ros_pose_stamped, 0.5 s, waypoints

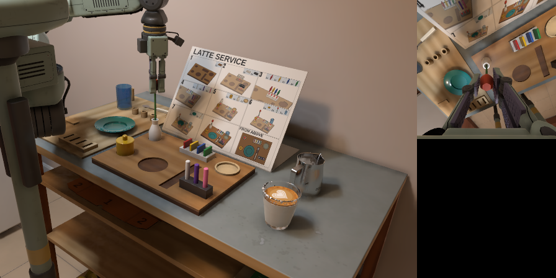R 584 -33 192, 0 -1 -100, -50 -87 0, 25. Base. Camera -220 -787 546, 74 51 -43, 59 -81 6
pose: {position: {x: 0.5838, y: -0.0327, z: 0.1919}, orientation: {x: 0.966, y: -0.259, z: 0.001, w: 0.002}}
gripper: {position: 0.0246}
base: {forward: 0.0000, left: 0.0000, turn_left: 0.000}

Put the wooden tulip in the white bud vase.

pose: {position: {x: 0.5839, y: -0.0327, z: 0.1379}, orientation: {x: 0.966, y: -0.259, z: 0.001, w: 0.003}}
gripper: {position: 0.0230}
